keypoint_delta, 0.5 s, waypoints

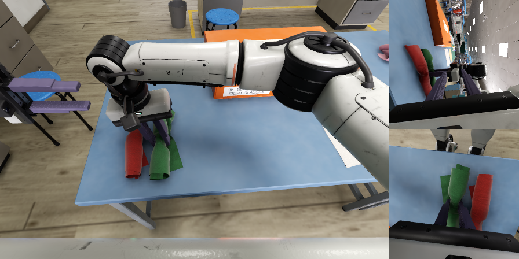R -95 434 266, 16 99 1, -98 16 -9, 26. L -255 285 288, 99 9 9, 9 -100 1, 46. Base. Head 0 55. Camera 453, 0 82 57, 100 0 0

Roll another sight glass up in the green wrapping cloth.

R516495501462509497476496499 B500500500
